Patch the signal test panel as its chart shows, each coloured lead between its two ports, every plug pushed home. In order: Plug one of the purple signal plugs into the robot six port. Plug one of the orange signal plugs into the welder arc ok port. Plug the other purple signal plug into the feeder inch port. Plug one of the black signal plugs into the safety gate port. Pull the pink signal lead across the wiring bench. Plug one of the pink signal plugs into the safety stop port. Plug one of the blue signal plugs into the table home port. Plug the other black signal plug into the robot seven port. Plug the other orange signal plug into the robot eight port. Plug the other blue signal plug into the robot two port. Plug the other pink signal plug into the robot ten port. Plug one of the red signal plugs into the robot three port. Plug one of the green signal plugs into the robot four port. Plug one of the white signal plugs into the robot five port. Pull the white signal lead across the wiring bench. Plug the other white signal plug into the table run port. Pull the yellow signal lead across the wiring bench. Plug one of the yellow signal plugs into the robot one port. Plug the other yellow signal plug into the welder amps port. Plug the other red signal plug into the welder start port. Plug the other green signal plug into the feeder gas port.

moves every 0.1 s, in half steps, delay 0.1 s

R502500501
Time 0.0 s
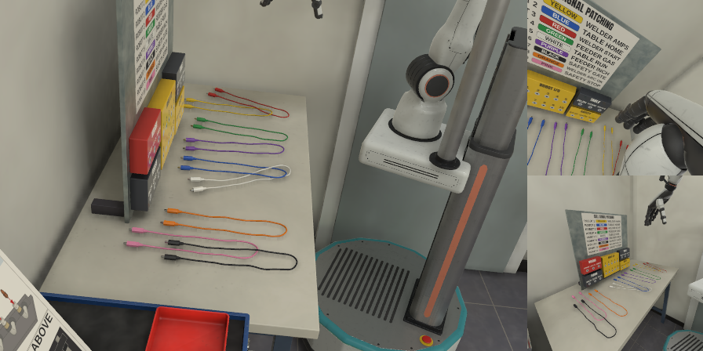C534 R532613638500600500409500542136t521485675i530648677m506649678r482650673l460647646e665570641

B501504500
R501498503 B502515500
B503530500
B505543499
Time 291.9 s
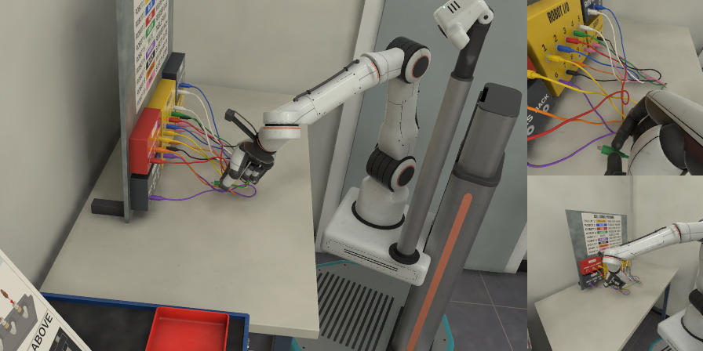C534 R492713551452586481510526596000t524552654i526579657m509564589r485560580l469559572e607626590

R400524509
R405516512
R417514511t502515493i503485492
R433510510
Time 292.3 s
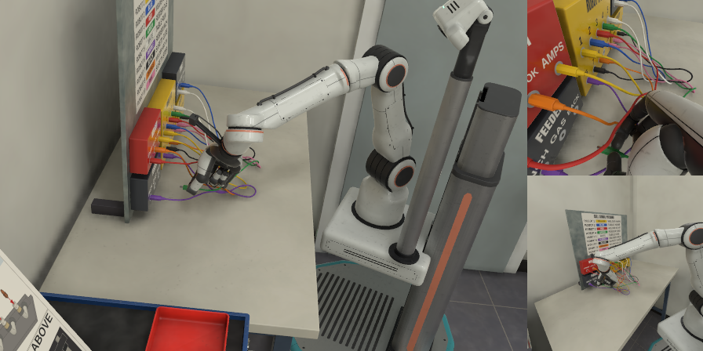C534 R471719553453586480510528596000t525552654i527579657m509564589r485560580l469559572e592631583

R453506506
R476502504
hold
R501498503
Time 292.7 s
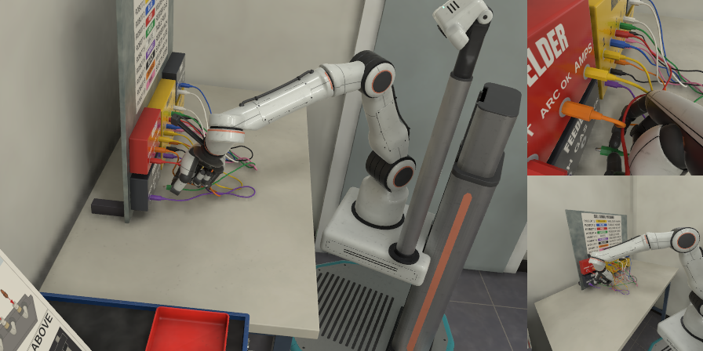C534 R463720554452586480509528596000t524552655i531579657m509564589r485560580l469559572e584635580

Rt502512495i498488494m500500499r500501499
Rt501507496i497492496l500500499
hold
Rt502508496
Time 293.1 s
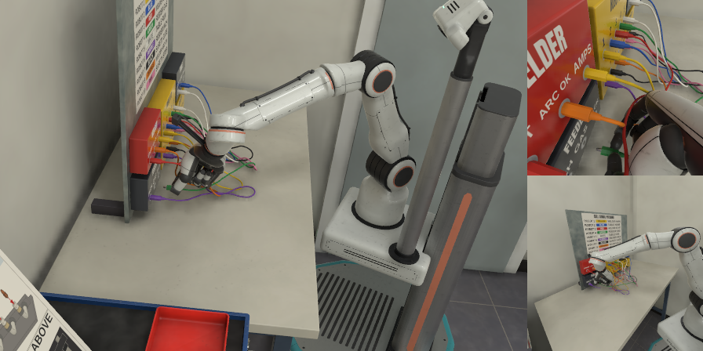C534 R463720554452585480509528596000t523552655i527579657m509564588r485561579l468559572e584634581

Rl501500500
hold
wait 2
R492498503500504496500
R483498503501510494500
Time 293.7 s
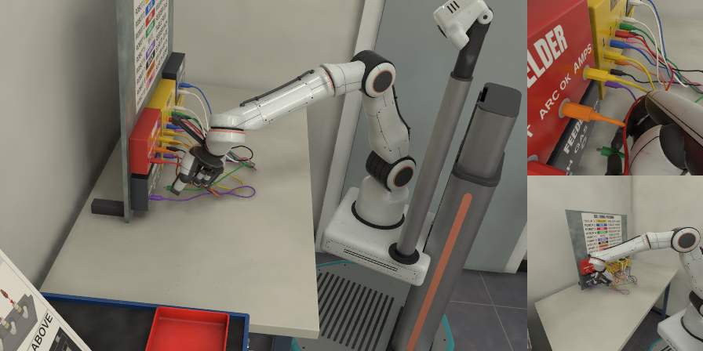C534 R463720554452585480509528596000t523551655i527579657m509564588r485561579l469559572e584634580

R479498503501508494500m500500501
R481498502499504497500t502511496i501490495
R483498503t503512495i502489494
R487498500500500500500t503514494i502487493
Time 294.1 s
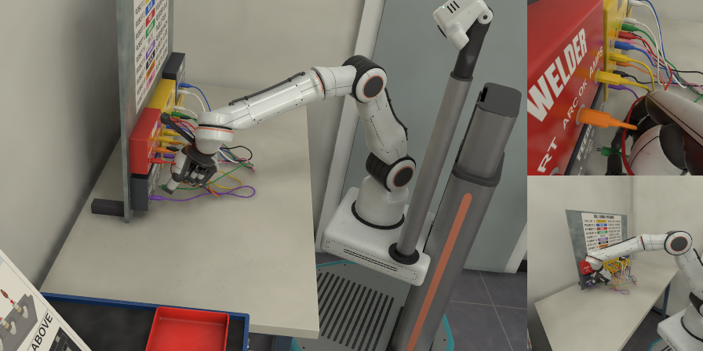C534 R459720554454587483515527595000t523551655i526579657m509564589r485561579l469559572e578638578

R488498501t503512495i502488494
R491498500t502508496i501492496m500500499
R495498502
Rt503510496i502491495
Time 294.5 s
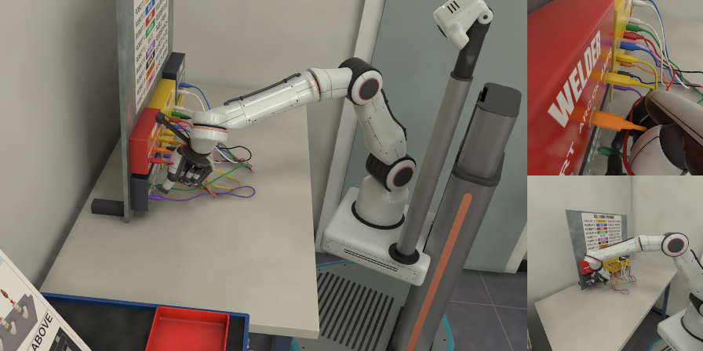C534 R456720554454587483516527595000t523552655i526579657m509564589r485561579l469559572e576639578

Rt503511495i502489494m500500501
Rt503513495i502488494
Rt504516492i503485491r500500501l501500501
Rt505523488i505478487
R497498501t505524487i505477486
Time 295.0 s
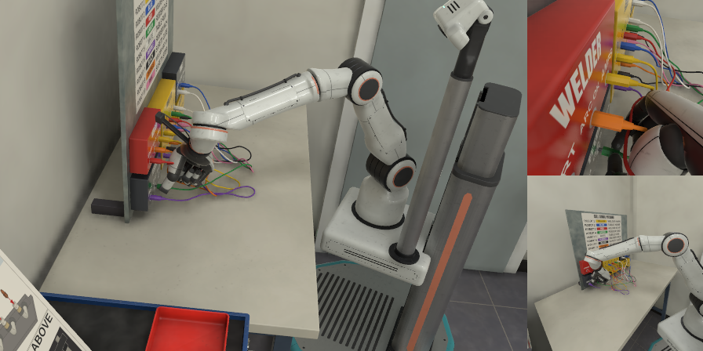C534 R456720554454587483516527595000t523552655i526579657m509564589r486561579l469559572e576639578

R496498500
R494498499r500500499
R492498498
R490498497
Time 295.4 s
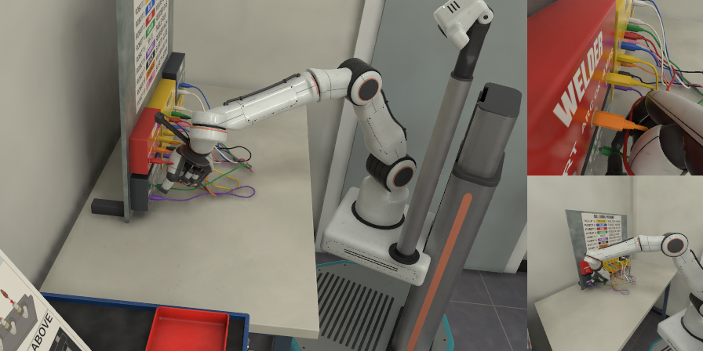C534 R456720554454587483516527595000t523552655i526578657m509564589r486561580l469559572e576640577

R489498499
R487498498
R483498498
R480498499
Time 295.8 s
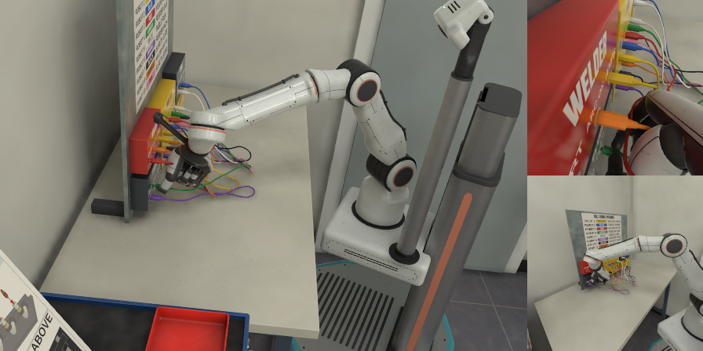C534 R455720554454587483516527595000t522553654i526579657m509564589r486561580l469559572e575640577

R482498500
R483498498
hold
R500500500500500500500
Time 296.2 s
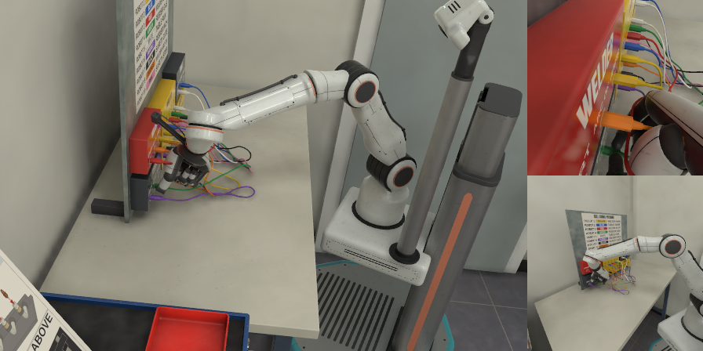C534 R454720554454587483516527595000t521553654i526579657m509564589r486561580l469559572e574641577

R500500500500498500500
hold
hold
hold
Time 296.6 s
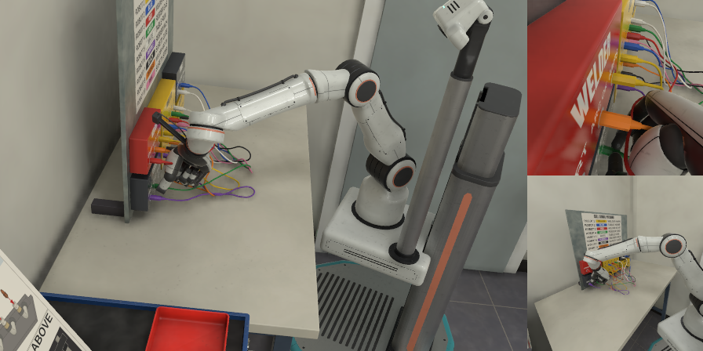C534 R454720554453587483516527595000t522553655i526579657m509564589r486561580l469559572e574640577

hold
R497498496
R500498496t504517491i503484490m500500503r500499502l501499502
Rt503503497i501497496m500499506r500499506l501499505
R502498496t502494500i499507499m500496511r500495510l501497510
Rt502492501i499508500m500499512r500497510l501498505
R504496500t501492501i499507500l500499502
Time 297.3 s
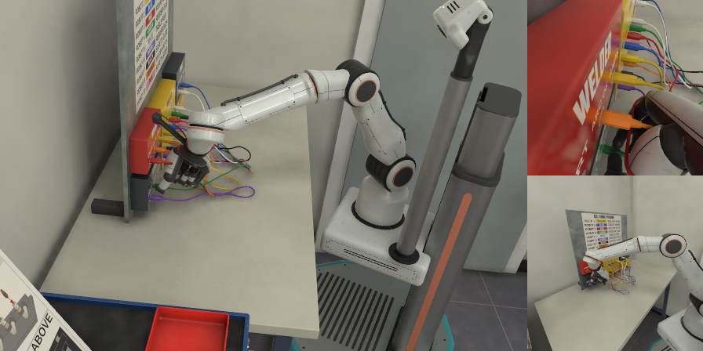C534 R454720554454587483515527595000t524550654i525584656m509561599r486557588l470556580e574640577

R516488503t500494501i499505501m500500503r500500503l500500502
R531478504i500503500m499500502r500500502l501499503
R553480501l501500503
R572486498i500499500l501500502
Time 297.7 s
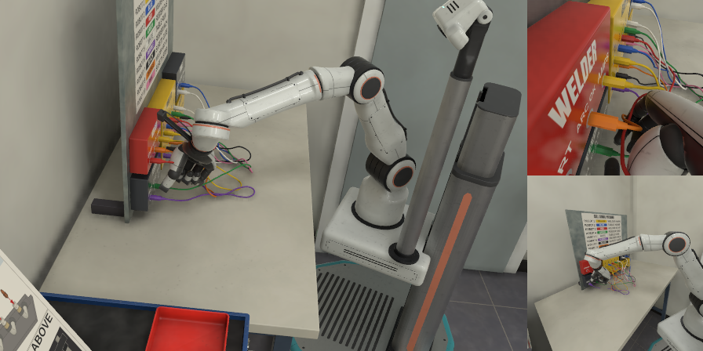C534 R458718554454587482515527595012t524543655i525590657m509561605r486557593l470555583e577638578

R585488495t500504499i500498499l500500501
R591484496t501509497i501495498m500500497r500501497l500500498
R593476496t500501499i500499499m500501500r500501500l500500501
R590466497504498497500t500502499i500496499m500500499r500501498l501500499
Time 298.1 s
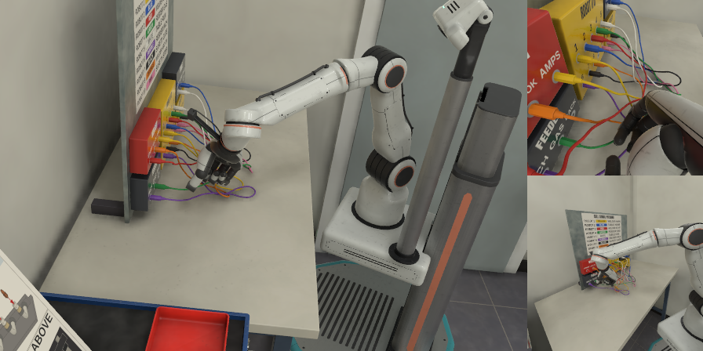C534 R477715552453587482515528595005t525548653i526587655m509562603r486557592l470556583e591631582

R571444501512496499500t501505498i501493498m500500496r500500496l501501496
R546424502520494501500t501508497i501491497r500500496l501501496
R529410501524492501500t499496502i499503502m500500503r500500503l500500502
R517404502525492503500t499493503m500500503r500500503l500498504
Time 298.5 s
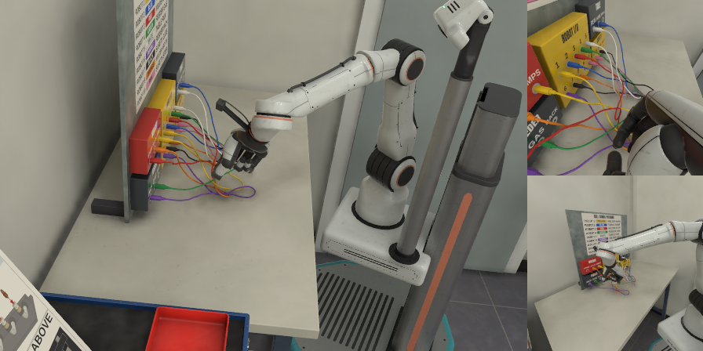C534 R491701553453587489511518598000t526553651i526581653m509561600r486557589l470557580e603627587

R513414502523492502500m500500503r500500503l500500503
R513424502519494503500m500501502r500500502l500500501
R513442500514496503500
R514462503508498502500
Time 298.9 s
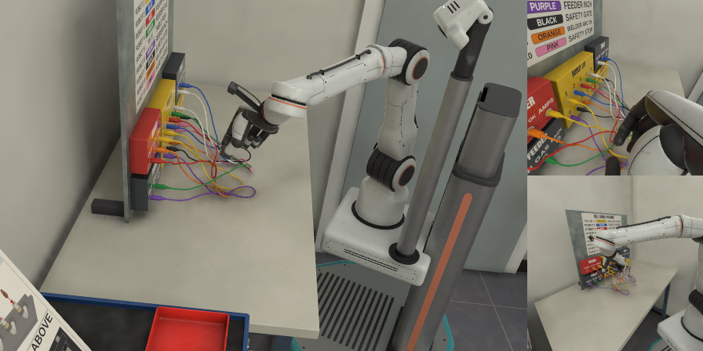C534 R494683553451587499505503600008t524546654i525588657m509562604r486557594l470556584e606627588

R508480502m500500501
R504492502502500501500
hold
hold
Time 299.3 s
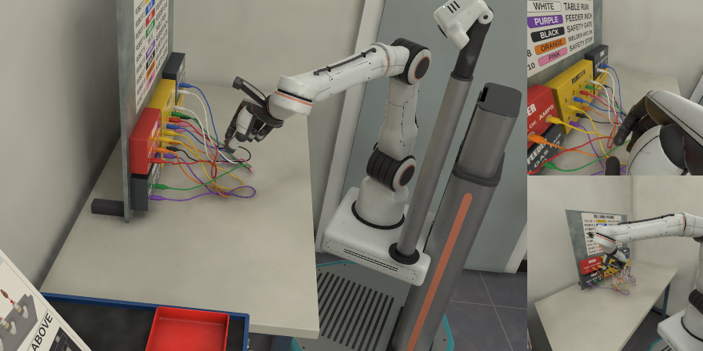C534 R495680553451587502504500600008t524545654i525588657m509562605r486557594l470556584e607626588

R499498502
hold
R501498503
hold
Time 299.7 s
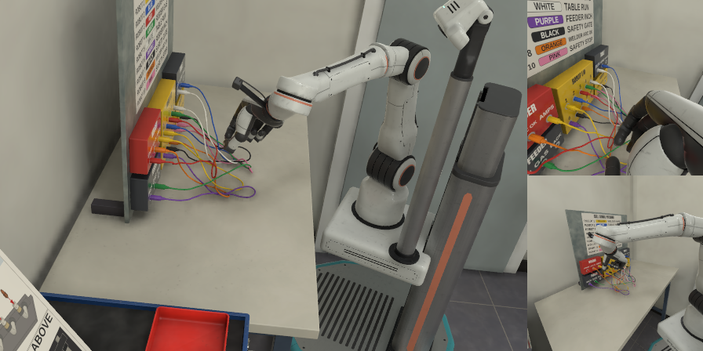C534 R495680553451587502504500600008t524545654i525588657m509562605r486557594l470556584e607627588

hold
hold
hold
hold
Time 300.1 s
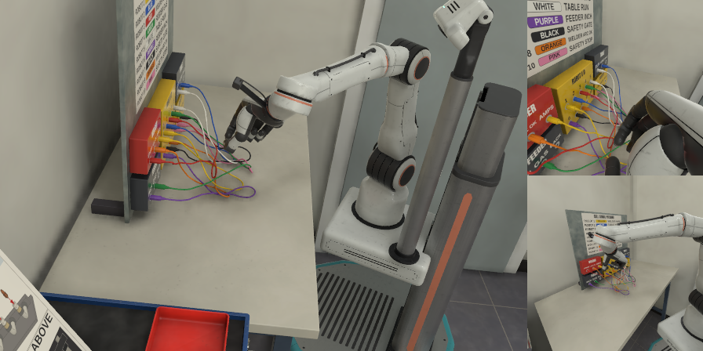C534 R495680553451587502504500600008t524545654i525588657m509562605r486557594l470556584e607626588

hold
hold
hold
hold
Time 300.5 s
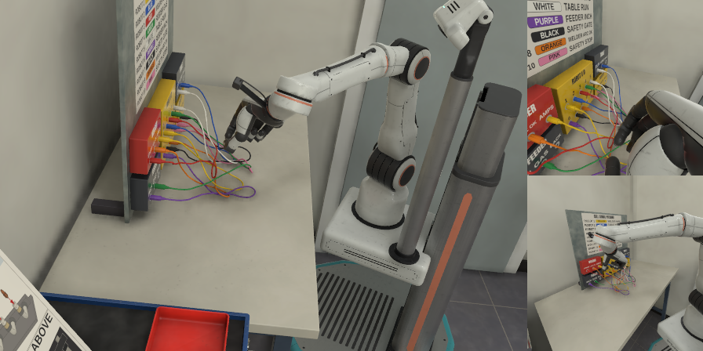C534 R495680553451587502504500600008t524545654i525588657m509562605r486557594l470556584e607626588

done
